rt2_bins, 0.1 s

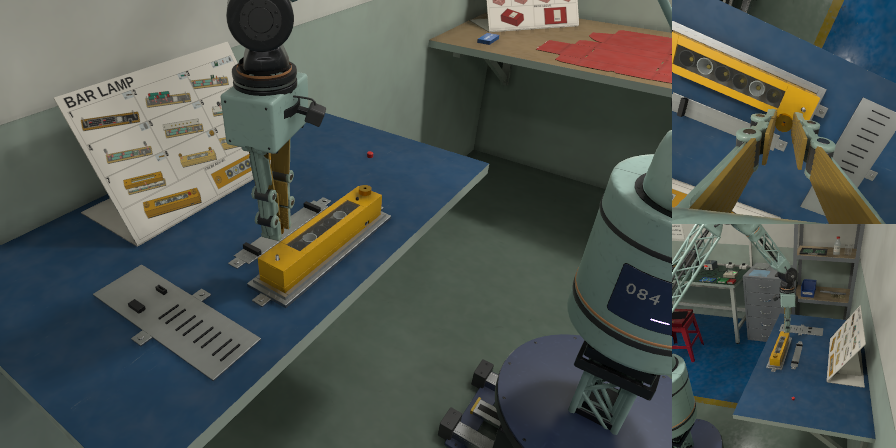R 531 -553 897, -2 -2 -100, 97 26 -2, 24. Base. Camera 1060 -37 1408, -66 -49 -58, -60 80 0

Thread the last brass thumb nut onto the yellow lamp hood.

0 134 133 125 129 128 143 238 128 128 128
